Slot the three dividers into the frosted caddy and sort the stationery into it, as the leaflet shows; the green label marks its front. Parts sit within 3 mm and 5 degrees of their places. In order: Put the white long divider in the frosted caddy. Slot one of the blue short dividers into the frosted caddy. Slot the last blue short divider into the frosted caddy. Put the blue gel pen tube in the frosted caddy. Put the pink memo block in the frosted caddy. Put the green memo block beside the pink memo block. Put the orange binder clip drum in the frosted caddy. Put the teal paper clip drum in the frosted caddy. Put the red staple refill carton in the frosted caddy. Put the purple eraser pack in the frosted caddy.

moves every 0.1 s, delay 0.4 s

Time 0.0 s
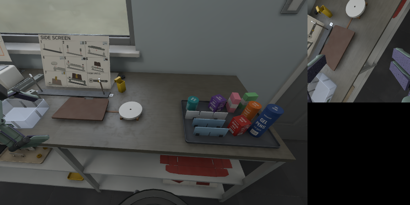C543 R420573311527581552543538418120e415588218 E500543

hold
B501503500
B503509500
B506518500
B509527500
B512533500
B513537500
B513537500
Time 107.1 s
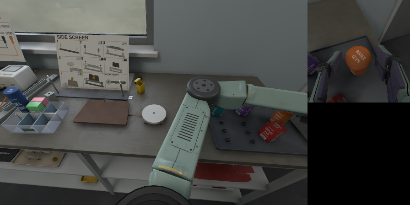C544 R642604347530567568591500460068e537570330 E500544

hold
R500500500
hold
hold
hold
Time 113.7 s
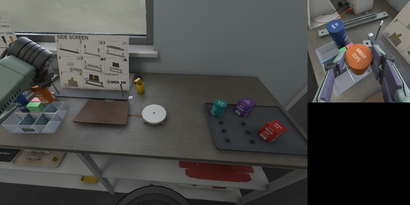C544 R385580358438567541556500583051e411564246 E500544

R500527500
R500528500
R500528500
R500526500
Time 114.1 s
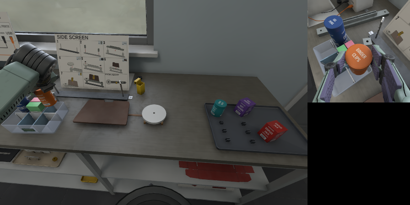C544 R385587358438567541556500583051e410567246 E500544

R500523500
R500519500
R500513500
R500508500
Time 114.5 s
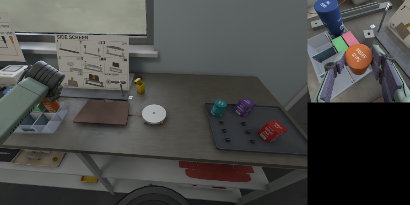C544 R385598358438567541556500583051e410573245 E500544

hold
hold
hold
R500501499500500500510
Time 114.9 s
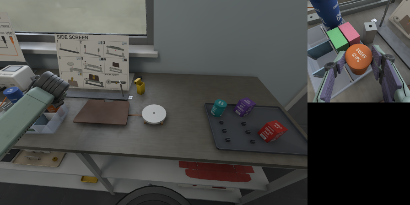C544 R385605358438567541556500583051e410577244 E500544

R500501499500500500504
hold
hold
hold
hold
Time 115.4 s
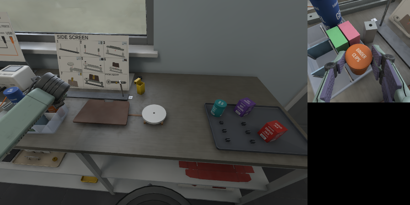C544 R385605358438567542556500583055e410577244 E500544

R500492501
R500483501
R501475500
R505473500
R519474500500501500500
R535479500500502500513
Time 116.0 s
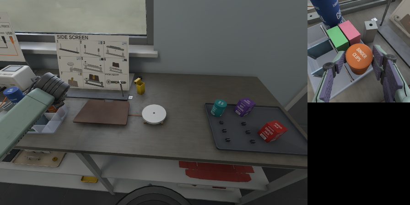C544 R385603358438567541556500583055e410575244 E500544

R547487501500505501500
R553494502501507501500e501491505
R557498502501509501500
R557500502501509501500
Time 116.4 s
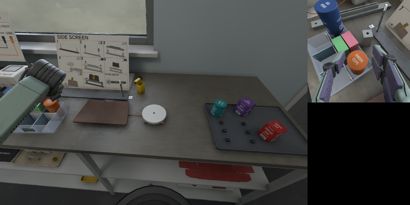C544 R388593358439567542556500583055e410571245 E500544

R558501503501510501500
R558500503501510501500
R559500502501510501500
R558500502501510500500
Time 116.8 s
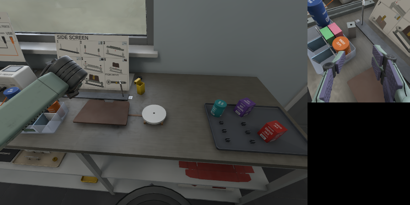C544 R409590359442566548564500577056e410567247 E500544

R557501501500510500500
R558501501501510501500
R557500501501509501500
R557500501501510500500
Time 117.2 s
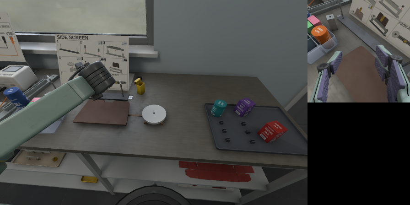C544 R437590360449563558575500566068e411565257 E500544

R558500501501510500500e513488537
R556501501501510501500
R557500500501510501500
R557500500501510500500
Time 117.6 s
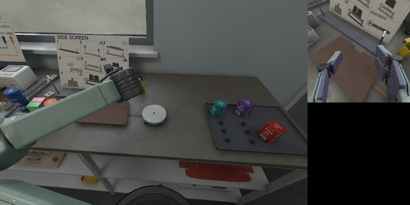C544 R461590360457562566584500555068e414562271 E500544

R557500499502510500500
R557500499502510500500
R558500499501510500500
R557500499501510501500
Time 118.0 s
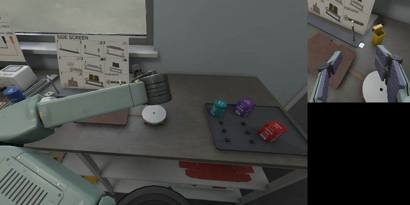C544 R485590360466560573591500542068e422557288 E500544

R557500498501510501500
R558500498502510500500
R557500498502510500500
R557500497502510500500
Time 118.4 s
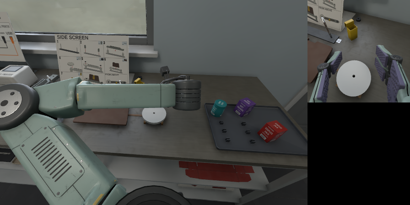C544 R507590360475558577595500530068e432554301 E500544

R558500497501510500500
R557500497501510499500
R556501497501510499500
R556502497502510500500
